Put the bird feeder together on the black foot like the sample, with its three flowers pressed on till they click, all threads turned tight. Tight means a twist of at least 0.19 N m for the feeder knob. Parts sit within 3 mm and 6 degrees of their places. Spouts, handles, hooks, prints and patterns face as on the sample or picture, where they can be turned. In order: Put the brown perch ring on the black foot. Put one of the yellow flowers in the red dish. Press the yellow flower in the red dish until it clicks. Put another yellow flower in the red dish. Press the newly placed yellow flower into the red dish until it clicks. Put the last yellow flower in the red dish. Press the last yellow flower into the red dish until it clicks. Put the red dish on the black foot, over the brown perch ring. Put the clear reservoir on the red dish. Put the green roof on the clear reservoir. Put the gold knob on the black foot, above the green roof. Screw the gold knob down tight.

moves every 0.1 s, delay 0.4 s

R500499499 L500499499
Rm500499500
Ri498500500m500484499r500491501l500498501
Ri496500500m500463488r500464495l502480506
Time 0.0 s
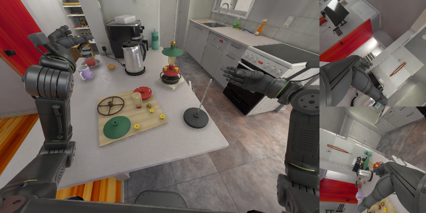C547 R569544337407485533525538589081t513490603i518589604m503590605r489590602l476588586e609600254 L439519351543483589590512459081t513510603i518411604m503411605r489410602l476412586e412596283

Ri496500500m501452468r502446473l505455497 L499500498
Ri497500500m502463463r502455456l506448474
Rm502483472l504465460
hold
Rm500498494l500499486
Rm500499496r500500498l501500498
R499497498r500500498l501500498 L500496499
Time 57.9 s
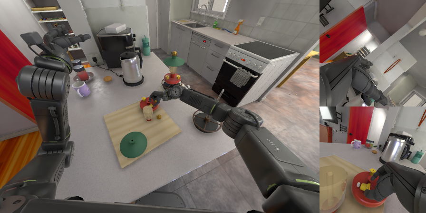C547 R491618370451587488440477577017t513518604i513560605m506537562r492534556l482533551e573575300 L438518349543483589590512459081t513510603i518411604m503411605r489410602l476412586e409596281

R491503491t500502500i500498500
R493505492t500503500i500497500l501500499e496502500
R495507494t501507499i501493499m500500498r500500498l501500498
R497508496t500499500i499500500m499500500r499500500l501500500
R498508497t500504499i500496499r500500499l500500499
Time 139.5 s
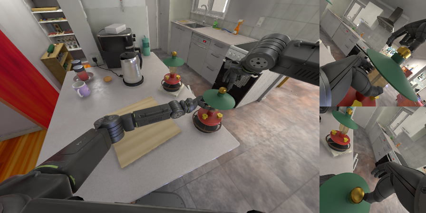C547 R580569349500600500527500596058t510507605i520578605m505577605r492534555l482532550e619527265 L571595344595511469469501405047t513490604i518431605m504431605r491432602l477434592e453587303

hold
hold
L500504496
L500506496t499477495m500507498r499502500
hold
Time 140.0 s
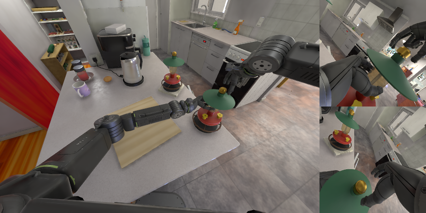C547 R579569346500600500527500596064t512500605i520578605m505577605r492534555l482532550e620526263 L571595344595511469469501405046t513490604i518431605m504431605r491431602l477434592e453587303

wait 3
R495501493t500504500i500494500m500494500
R490501488t500510500i500488500m500489500
R484500488t500511500i500488500m500488500
R481500491500496500500t500510500i500495500m500495500e496495504 Lt496478496i499512499r500503500
R485500496499478500500t500503500i500497500m500497500e502501497
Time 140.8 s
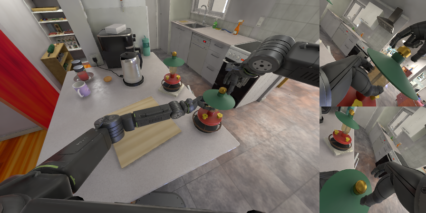C547 R579569346500600500527500596064t513501605i520578605m505577605r492534555l482532550e620526263 L571595344595511469469501405046t515489604i518431605m505430605r490431602l477434592e453587303

R491501498499457500500t500503500e509510488
R497500499500442501500i500497500m500497500
R499500499501434501500t500509499i499494500m500494499r500500498l500501498
R500499501501432501500t500503500i500498500m500498500r500499500l500501500
R500499501501431501500i500498500m500498500
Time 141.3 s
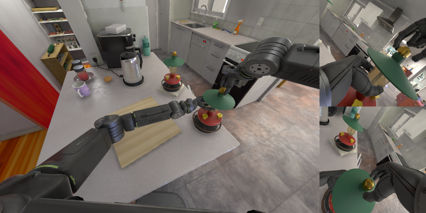C547 R573569343501600499514501599041t513512605i520566605m505566605r492534555l482532550e621526262 L571595343595511469469501405046t515489604i518430605m505430605r490431602l477434592e454587303

R499499501501431502500t500504500i500495500m500496500r500500501l500500501
R498499500501435503500i500495500e484508534
R498499500501453503500t500505500i500495500m500495500 Lt495477495
R498499499501474502500t500505500i500499500m500495500
Rt499500500m500495500
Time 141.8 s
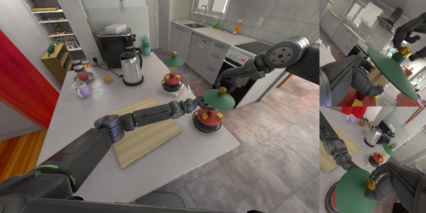C547 R573569343502600498429503570032t513517605i520562605m505562605r492533555l482533550e622533263 L571595344595511469469501405046t515489604i518431605m505431605r490431602l477434592e453587303

R499500499501497500500t499502500i500499500m501500500
Rt500510497i500495499m500497498r500500499l501500499
Rt501518495i499491498m500494497r500500497l501500498
Rt501520494i499491498m499492497
Rt501520494i499491497m500491497l500500498
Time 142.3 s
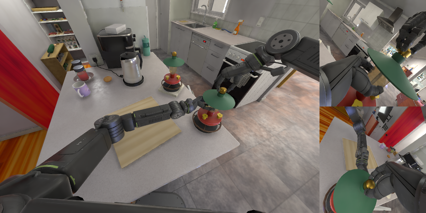C547 R573569343500600500404500526025t513519605i520558606m505556606r492534555l482533550e619534269 L571595344595511469469501405046t514489604i518431605m505431605r490431602l477434592e453587303

R498502499t501521493i499490497m500490496r500500498l500500498
R499503499t501522493r500500498 Lt494478495r501503500
R499504499r500500498l501500498
R499504499500507500500r500500498
R499504499499519500500
R499504499499531500500r500500498l500500498
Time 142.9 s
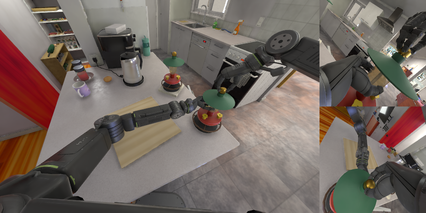C547 R573569343500600500403500526021t514521605i521555605m505555605r492534552l482533547e619534269 L571595344595511469469501405046t514489604i518431605m505431605r490431602l477434592e453587303

R500504500500538500500e509497482
R499504500500540500500
R500503500500541500500
R500503499500541500500t503522493r500501499l500501499
R500504499500541500500
R500503499501534500500
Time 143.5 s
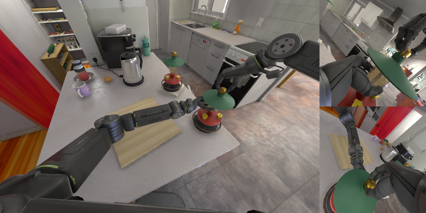C547 R573570343500600499414501552021t513521605i521554605m506556604r492533549l482533544e622534265 L571596344595511469469501405046t513489604i518430605m505430605r491431602l477434592e453587303

R500503499501522500500
Rt505522493r499501499l500501500
hold
Rt507522493
hold
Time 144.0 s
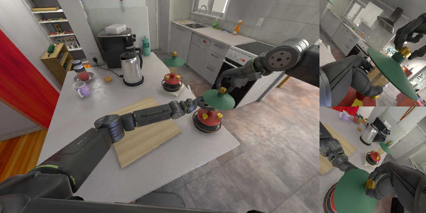C547 R573570343500600500459500591021t511522604i521554605m506556605r492534548l482534543e624531259 L571596344594511469469501405046t513489604i518430605m505430605r491431602l477434592e454587303

R500503500499502501500
R500504499499509501500 Lt496478496
R499504499499517500500e497494503
R499504499500523500500
R499504499500526500500t507522492i497491497r500501500
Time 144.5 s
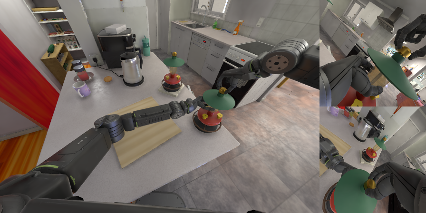C547 R573570343500600500464500593021t512522604i521554605m506556605r491535547l482535543e624531259 L571596344594511469469501405046t513489604i518430605m505430605r491431602l477434592e454587303

R500504499500528500500
R500503499500527500500
R500503499500520500500
hold
Rt508522493m499489496
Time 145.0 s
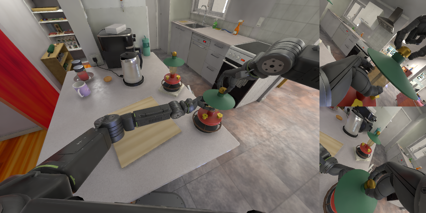C547 R573570343500600500488500599021t512522604i520554605m506556605r491535547l482535543e622528260 L571595344594511469469501405046t513489604i518430605m505430605r491431602l477434592e454587303

hold
hold
Rt506517495i499493498m499491497 L500502497t498483497i499509499m499506499r500502500
R501502499t502506499i500498499m500497499 L500500497t499494500i500503500m500502500r500501500
R501501499t500499500i500501500m500501500 L500498497t500501500i500499500m500499500r500499500l500499500
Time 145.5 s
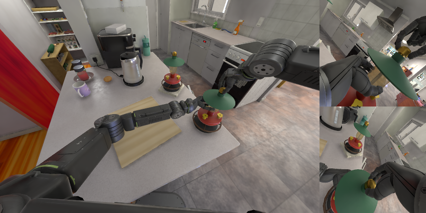C547 R573570343500600501509500600021t512522604i520554605m506557605r491536547l482535543e621526262 L571595344594511469469501405046t513489604i518430605m505430605r491431602l477434592e454587303

R500500498t500499500i500502500 L500497497t500501500i500499500m500499500r500499500l500498500
R500499498t500499500i499502500m500502500 L500495497t500501500i500498500m500498500r500498500l500497500
R499497498t500498500i499502500m500502500 L499494496t500501500i500497500m500497500r500497500l500497500
R499494498t500494500i499505500m500506500r500499501l500499501 L496495497t501506500i500494500m500494500r500494500l500493500
R498490498t500489499i500512500m500511500r500499504l500500502 L491497499t501512499i500490500m500489500r500489500l500489498
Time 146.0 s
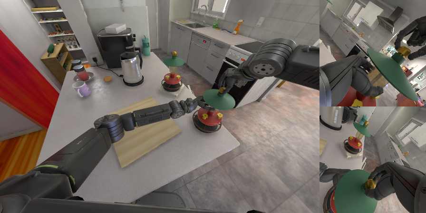C547 R573570343499600500509500600024t512520604i520556605m506558605r491536547l482535543e621526261 L571595343594512469469500405049t513491604i518429605m505429605r491430602l477433592e453587303

R497482498t500487500i500516500m500514500r500499503l500498504 L483499502t500514499i499490500m499488500r499489500l500488496
R497475496i500512500m500510500r500499506l500499503 L475500504t500509500m499493500l500491496
R497468492l501498503e498489496 L467500506t500503500
R496466486i500501500l501499503 L462499508l500498499
R496468481r500500502e499487490 L459500509
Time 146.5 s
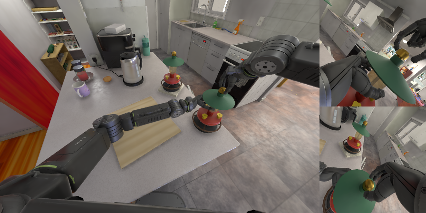C547 R573567342499600500510500600040t512512604i520565605m506566605r491535549l482535544e620526261 L569593344594512469469500405066t513500604i518421605m505421605r491421603l476423591e452587303

R495473478e500488488 L459500509
R496480481l500500501e499489490 L461500509
R496486485e499492493 L466499507
L474500505
R498497495 L482500503
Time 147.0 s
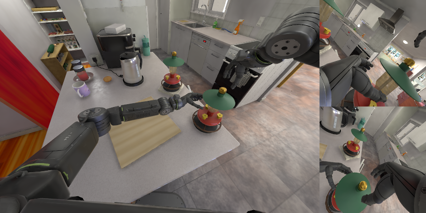C547 R572554337499600500510500600056t512505604i520574605m506574605r492534555l482533549e620520257 L554594349595512470469500405077t513505604i517416605m504416605r490416602l476416588e438578306

L489500501
hold
hold
hold
hold
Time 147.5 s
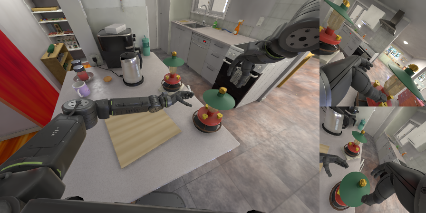C547 R571550334499600500510500600056t512505604i520574605m506574605r492534555l482533550e620517255 L544594352594512469469500405077t513505604i517416605m504416605r490416602l476417588e431570308

hold
L499500496
R498499498 L498500495
hold
L498500496
hold
R498500499
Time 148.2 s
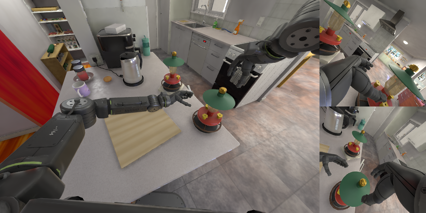C547 R571550334499600500510500600056t512505604i520574605m506574605r492534555l482533550e620517254 L543594352594512469469500405077t513505604i517416605m504416605r490416602l476417588e430570308

hold
hold
hold
R498500498
hold
